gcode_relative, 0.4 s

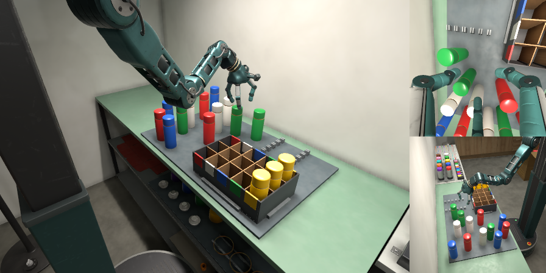R 623 115 236, 16 -8 -98, -91 37 -18, 75, tips 0 -46 152, 40 23 152, -40 23 153. Base. Camera -94 -522 632, 54 66 -52, 78 -63 0

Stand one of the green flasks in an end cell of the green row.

G91 G1 X45.8 Y59.9 Z-19.3 A0.1 B0.4 C6.2 S75.2
